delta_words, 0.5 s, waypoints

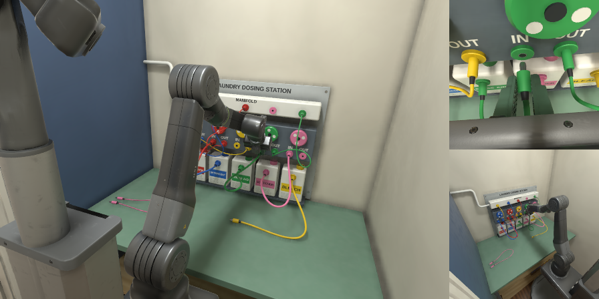R 176 395 1060, 25 70 67, 94 0 -35, 16. Base. Camera 663, 1 35 94, 100 -4 0

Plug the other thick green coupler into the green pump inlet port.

R right 6 up 2 away 16 tipaway 0 close 16
